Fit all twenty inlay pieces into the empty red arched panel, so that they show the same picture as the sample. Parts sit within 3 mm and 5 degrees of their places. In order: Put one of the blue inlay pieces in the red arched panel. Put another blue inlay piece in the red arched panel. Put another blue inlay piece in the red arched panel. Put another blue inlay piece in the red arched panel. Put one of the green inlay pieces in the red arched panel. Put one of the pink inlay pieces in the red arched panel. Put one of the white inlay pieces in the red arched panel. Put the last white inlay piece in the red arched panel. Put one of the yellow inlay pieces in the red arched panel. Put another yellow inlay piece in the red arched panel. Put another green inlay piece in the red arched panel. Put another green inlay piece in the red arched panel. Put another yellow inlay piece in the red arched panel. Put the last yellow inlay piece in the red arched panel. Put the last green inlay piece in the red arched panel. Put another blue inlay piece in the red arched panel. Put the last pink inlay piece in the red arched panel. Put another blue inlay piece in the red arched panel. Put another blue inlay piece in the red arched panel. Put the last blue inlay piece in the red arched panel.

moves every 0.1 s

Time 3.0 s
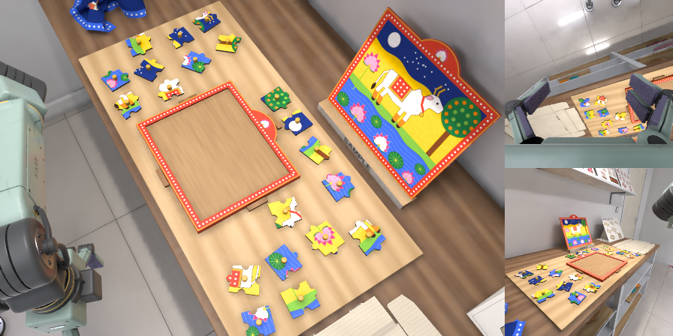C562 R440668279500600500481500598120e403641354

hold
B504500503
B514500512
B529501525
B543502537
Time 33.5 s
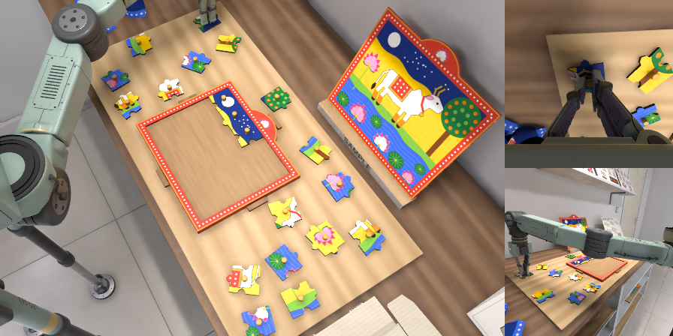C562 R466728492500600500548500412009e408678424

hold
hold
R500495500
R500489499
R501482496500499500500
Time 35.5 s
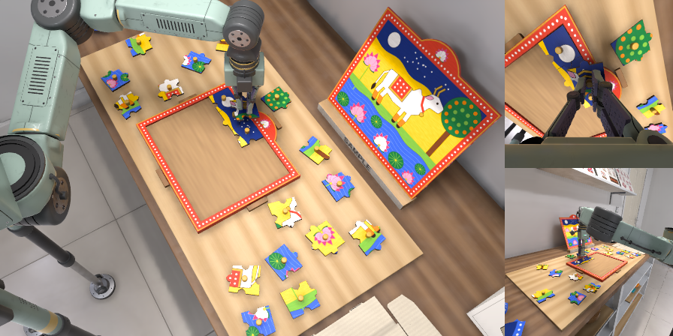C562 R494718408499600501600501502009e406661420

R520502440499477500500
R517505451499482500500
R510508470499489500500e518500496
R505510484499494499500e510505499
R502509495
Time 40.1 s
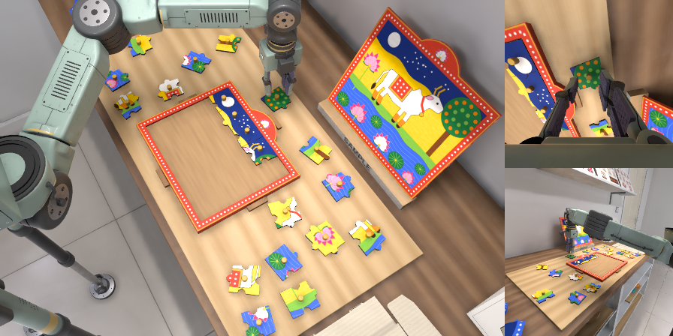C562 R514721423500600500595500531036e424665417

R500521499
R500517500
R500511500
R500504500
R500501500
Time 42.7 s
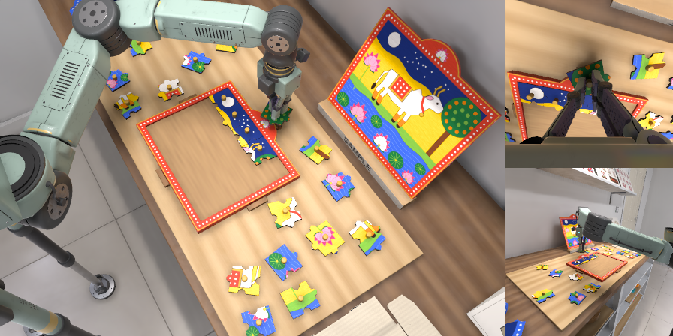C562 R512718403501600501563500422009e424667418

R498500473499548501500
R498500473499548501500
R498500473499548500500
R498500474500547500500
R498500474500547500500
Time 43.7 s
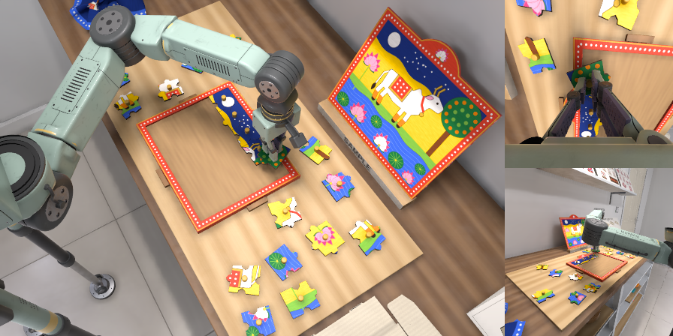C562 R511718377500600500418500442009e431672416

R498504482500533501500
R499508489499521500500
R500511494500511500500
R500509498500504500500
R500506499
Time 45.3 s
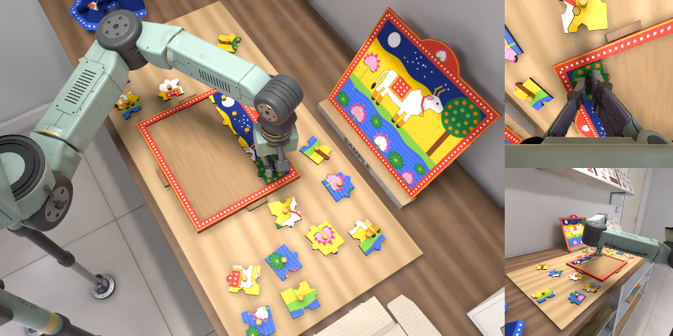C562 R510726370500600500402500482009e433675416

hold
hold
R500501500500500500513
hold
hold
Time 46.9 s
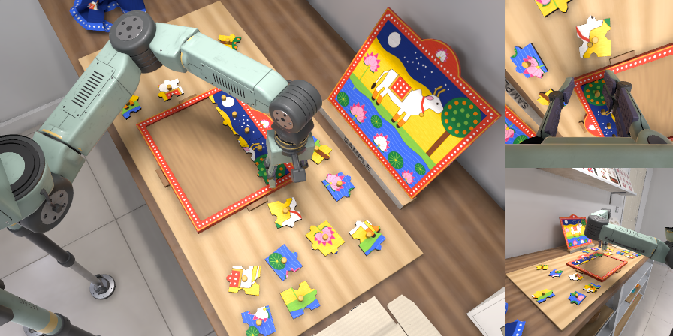C562 R518718358500600500402500482050e442670410

R536500447
R537500445
R534500449
R529500456
R522500468
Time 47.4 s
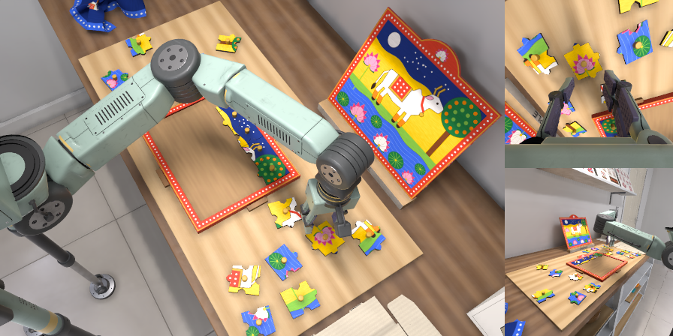C562 R536718333499600500402499482050e465669390

R513500482
R506500493
hold
hold
R500500500
hold
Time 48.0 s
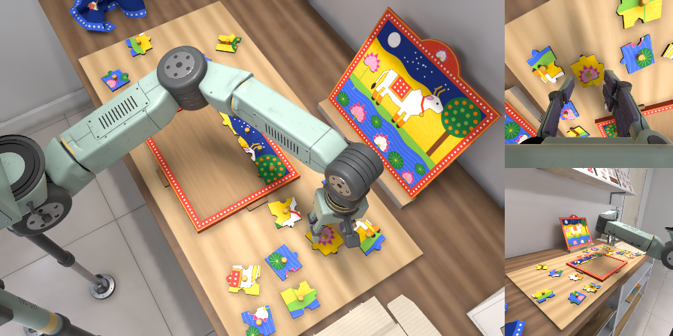C562 R538718330500600500402500482050e468669386

hold
hold
hold
R499500501
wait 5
R501500499
hold
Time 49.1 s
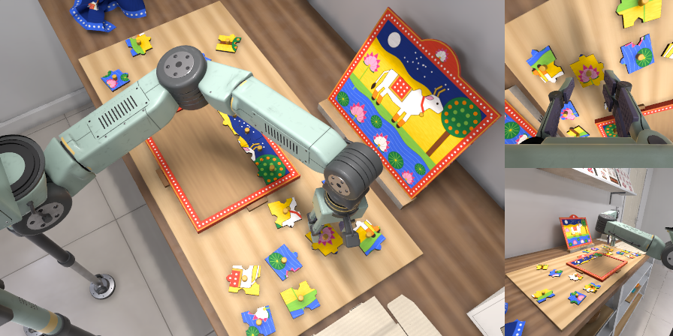C562 R538718330500600500402500482050e468669386

hold
hold
hold
hold
R499500501
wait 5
R501500499
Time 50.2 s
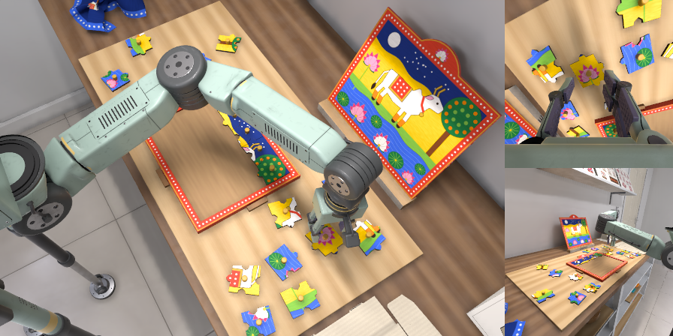C562 R538718330500600500402500482050e468669386

hold
hold
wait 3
R499500501
hold
hold
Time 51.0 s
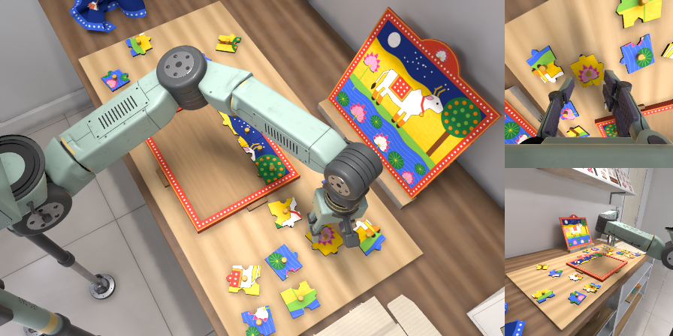C562 R538718330500600500402500482050e468669386

hold
R500508499500500500474
R501516499
R501522499
R500522499
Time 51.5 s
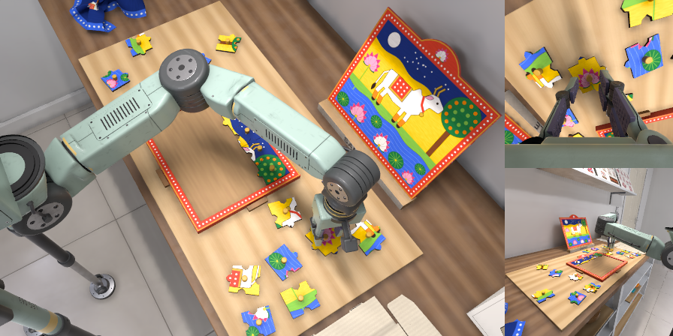C562 R538724330500600500402500482030e468671386

R500516499
R500510500
R500505500
hold
hold
R500500500500500500476
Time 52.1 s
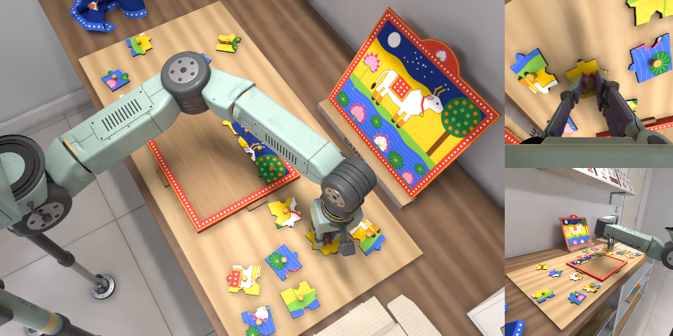C562 R538728330500600500402500482024e468674387

hold
hold
hold
hold
hold
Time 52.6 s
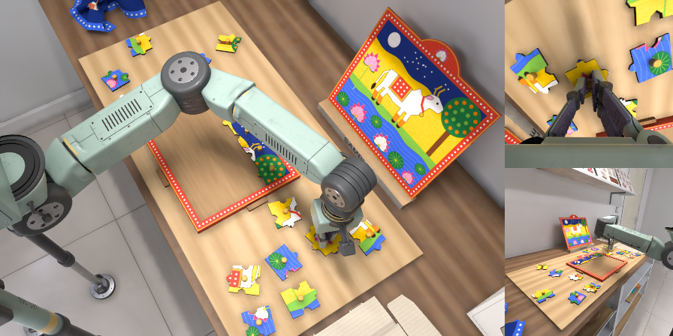C562 R538728330500600500402500482009e468674387

hold
hold
R500495500
R500489500
R498482503500499500500
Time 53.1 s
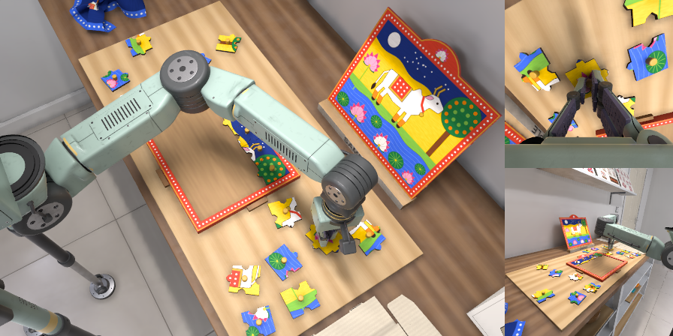C562 R538725330500600500402500482009e468673387

R494478507500497500500
R485480518500491500500
R475485530500485500500
R466493542500480500500
R460497548500476501500e456498541
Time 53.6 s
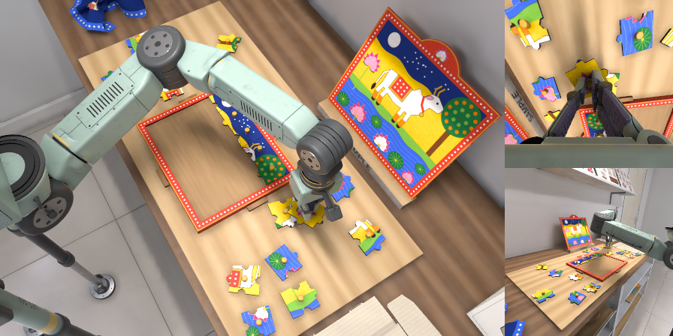C562 R526718344501600500409501459009e457667397

R456500552500474501500
R456500553500473501500
R455500555500473501500
R454500555499473501500
R454501554499473501500
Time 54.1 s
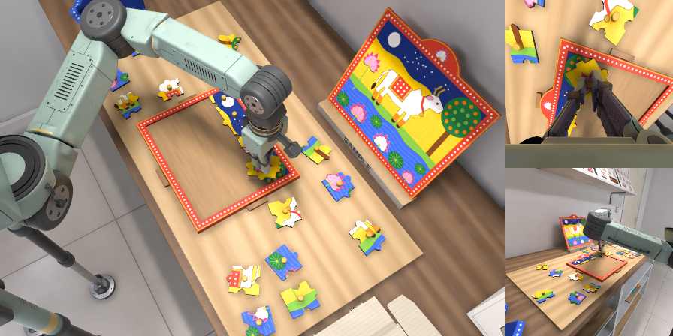C562 R505718368501600500434501425009e428666416

R455501554500472501500
R455500554500472501500
R455500555500473501500
R455500555500473501500
R457501552500474501500
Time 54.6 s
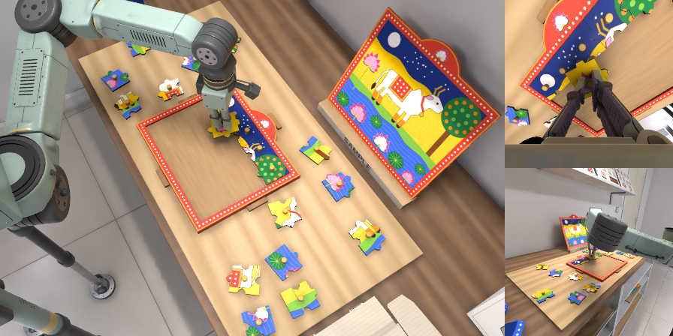C562 R479718399501600500482500402009e395666422

R462502545500477501500e452505498
R468505537500481501500
R481508524501488501500
R490510513501494501500
R497509504
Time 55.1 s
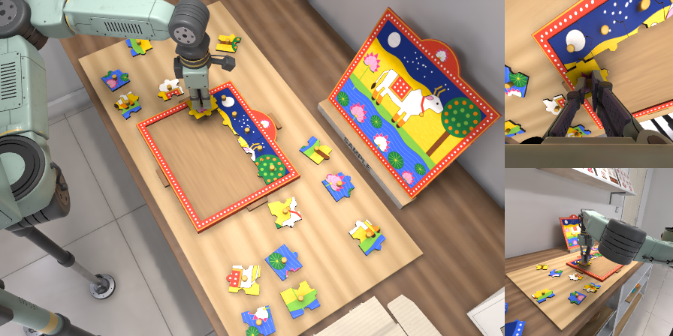C562 R468721412500600500506500400009e378669421

R499507501
hold
hold
hold
R500501500
R500504500500501499500
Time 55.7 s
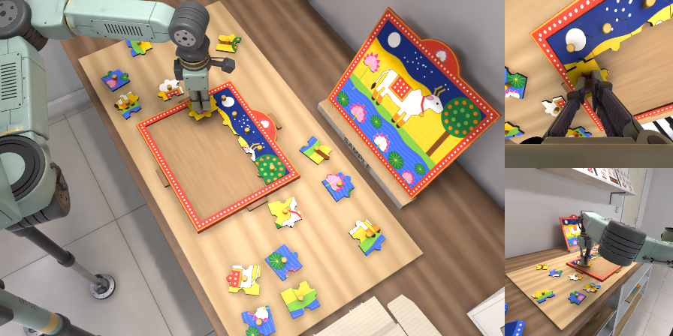C562 R467723413500600500506500400009e378670421

R500506500500502499500
R500506500
R500506499
R500506499
R500505500
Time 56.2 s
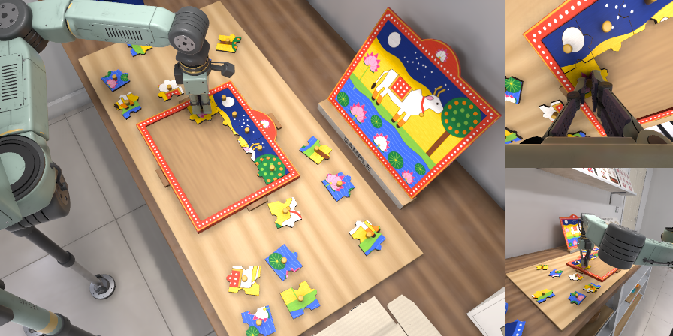C562 R467726412500600500504500400009e377671421

R500503500
R500502500
hold
hold
hold
R500503500
hold
hold
R500500500
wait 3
R500500500500500500513
hold
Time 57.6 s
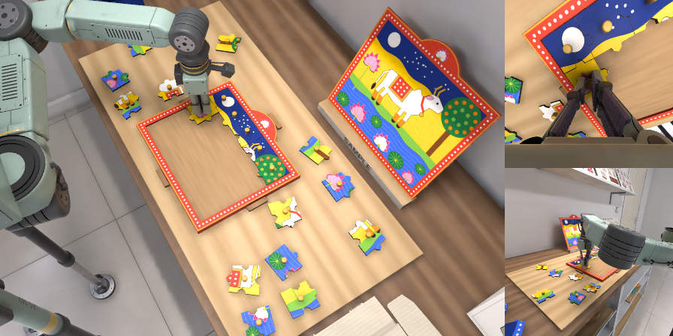C562 R467726412500600500504500400011e377672421

hold
hold
hold
hold
R500499500
R500497500
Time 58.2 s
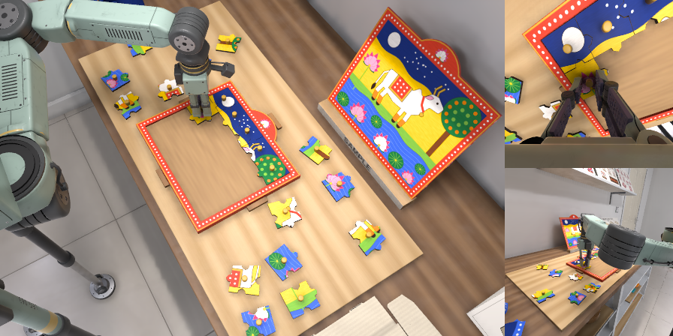C562 R467726412500600500504500400022e377671421

R500492499500500500528
R501485496
R503482488500501501500
R507484473500503501500
R511489458500504500500
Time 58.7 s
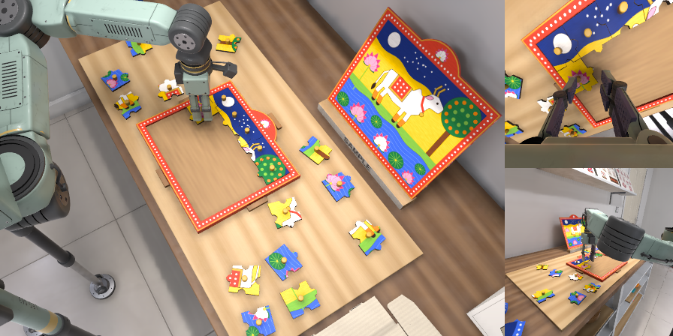C562 R469719407500600500503500400041e380667421

R514495445500505500500
R515499437500506500500
R516500433499507500500
R517500433499506500500
R517500433499506500500
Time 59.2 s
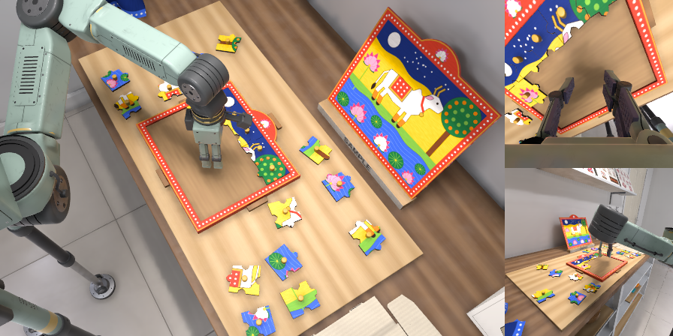C562 R478718372500600501491501400050e399661420

R517500431499507500500e558492490
R517500433499507500500e564506489
R517500433499506500500e566506483
R517500433499506499500e564497473
R517500432500506499500e561493468
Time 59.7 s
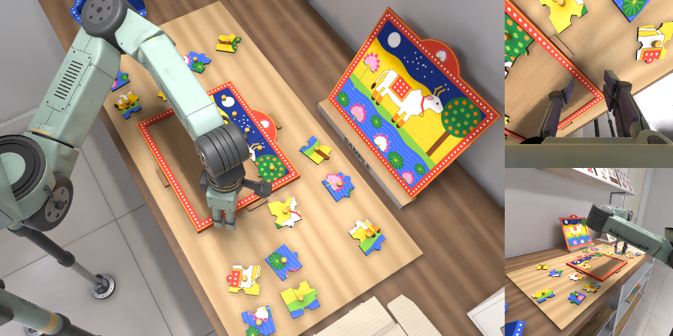C562 R487718336500600501479501402050e432659412

R517500434500506500500e563506465
R516501437499506500500e559511462
R514501446499505500500
R510500459499504499500
R506499476499503499500
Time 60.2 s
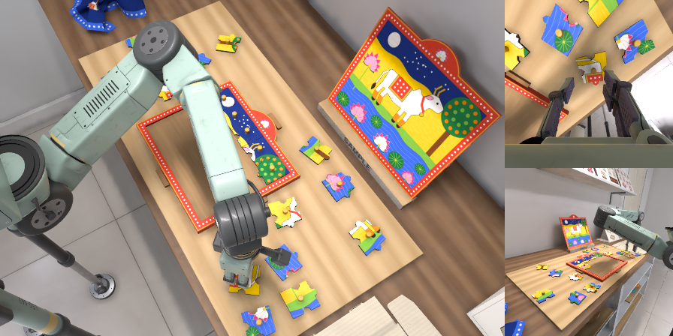C562 R494718308500600501471500404050e459660393

R504499490
R502500497
hold
hold
R500500501
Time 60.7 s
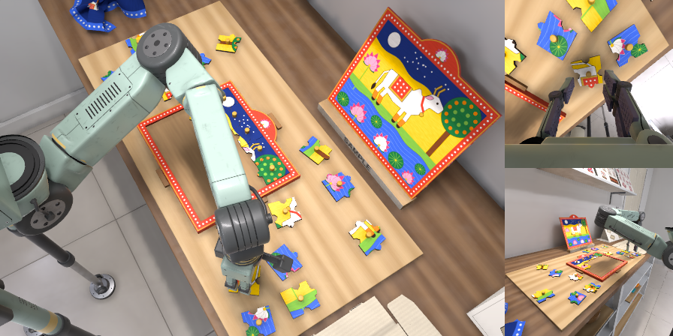C562 R495718307500600500470500405050e460659391

hold
hold
R500500501
hold
hold
hold
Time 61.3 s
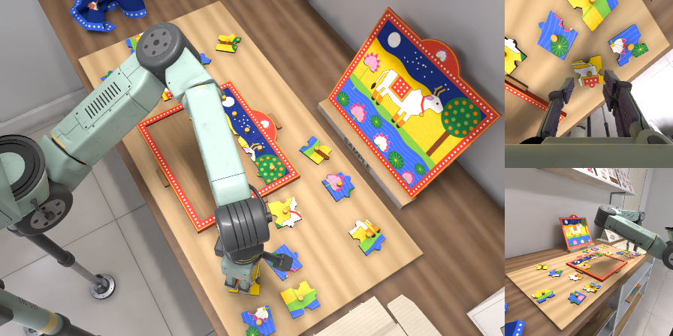C562 R495718307500600500470500405050e460659391

R500508500500500500474
R500516500
R500522500
R500522500
R500517500
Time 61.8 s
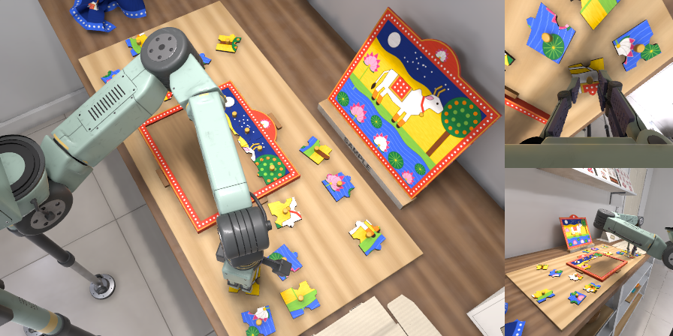C562 R495727307500600500470500405026e461663392

R500510500
R500504500
hold
hold
R500500500500500500476
hold
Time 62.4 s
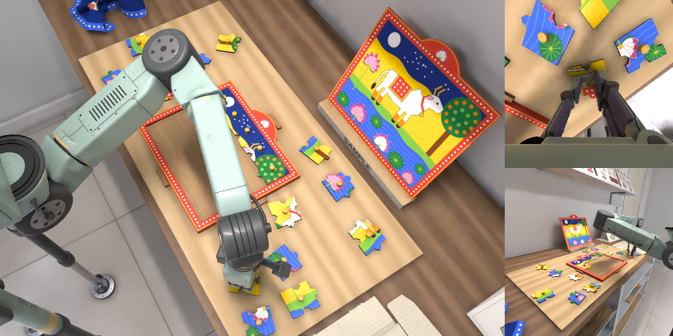C562 R495728307500600500470500405022e462664392

hold
hold
hold
hold
hold
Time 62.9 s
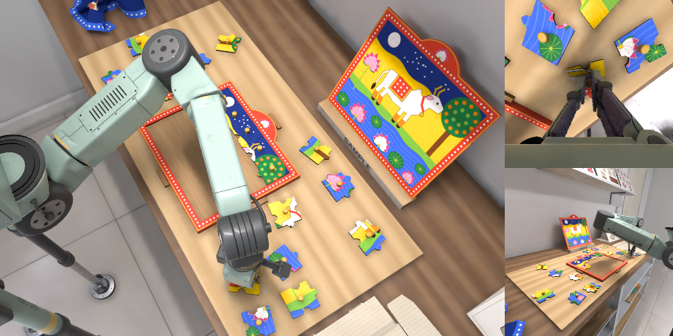C562 R495728307500600500470500405009e462664392

hold
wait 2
R500495500
R500489500
R499482503500498500500
R498479509500494500500
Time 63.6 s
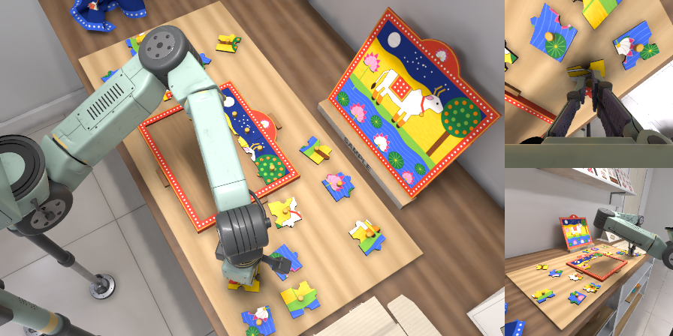C562 R494723308500600500472500404009e461662392

R496481523500484500500
R493486538500474500500
R489492553500463500500e458499536
R487498562500457501500e453513541
R487501568500453501500e445511539
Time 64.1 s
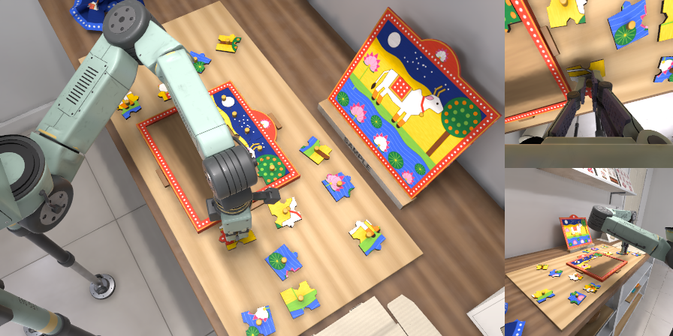C562 R489718332501600499530499405009e443660407

R487501569501452501500e439501532
R486500569501451501500
R486500567501453501500
R486500569501452501500
R486500569501452500500
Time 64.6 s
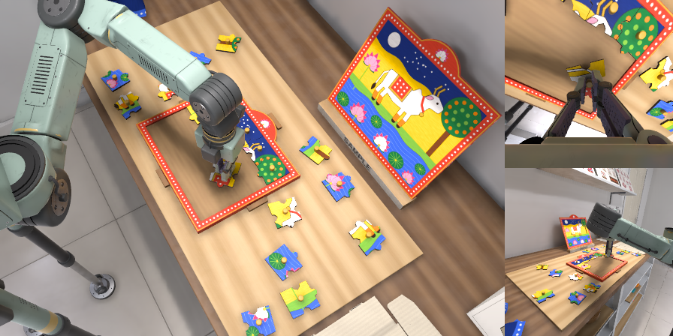C562 R482718368500600500592500462009e410659418

R486500569501452500500e448495503
R487500566501454500500e457507504
R489503558500460500500e468516505
R491506548500467500500e477512503
R494508531501478501500e487505501
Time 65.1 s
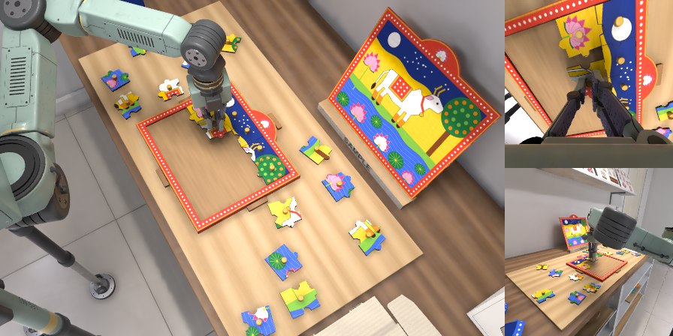C562 R476719396500600499596500528009e389662420

R497509515501489501500
R500509505
R501507502
R501504499
hold
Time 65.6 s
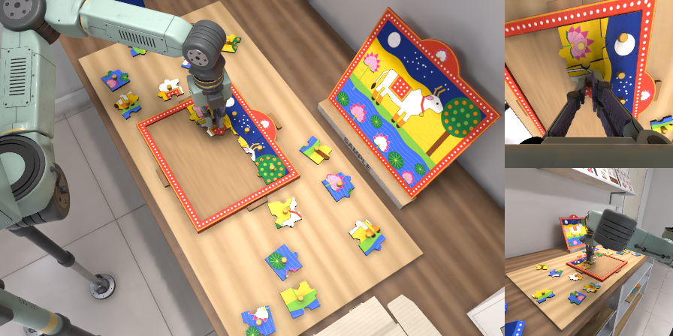C562 R475723400500600500593500537009e388664421

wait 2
R500501500
R500503499
R500505499
R500506499
R500506500
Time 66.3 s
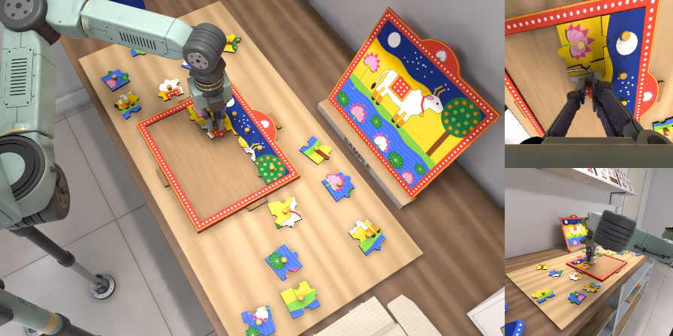C562 R475725400500600500593501537009e388664421

R501506500
R501504500
R500502500
hold
hold
R500500500
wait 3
R500500500500500500513
